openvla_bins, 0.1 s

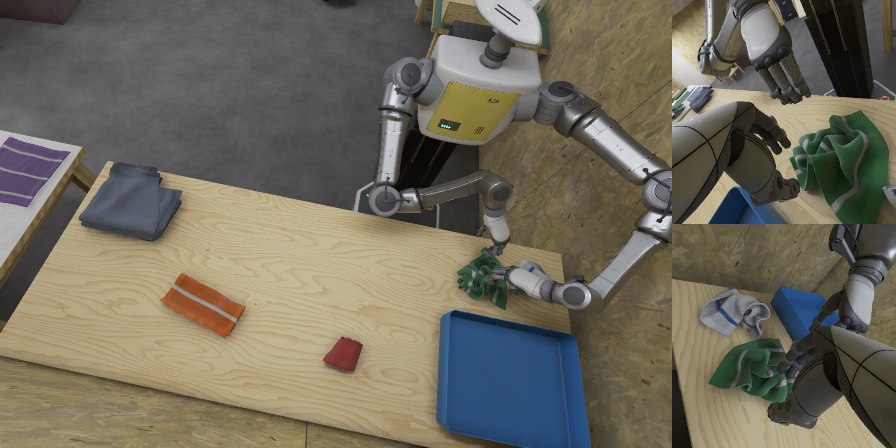R 533 61 1116, -9 42 90, 44 83 -34, 44, tips 14 21 134, 25 80 136, 7 81 135, -12 82 132. L 567 202 1054, -8 42 90, 71 66 -24, 43, tips 14 -21 134, 25 -81 135, 7 -81 135, -11 -82 131. Base. Camera 1150, 8 -42 -90

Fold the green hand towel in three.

139 130 135 127 127 127 108 128 128 128 128 128 128 128 128 128 128 128 128 135 132 133 127 133 139 107 128 128 128 128 128 128 128 128 128 128 128 128 128 128 128
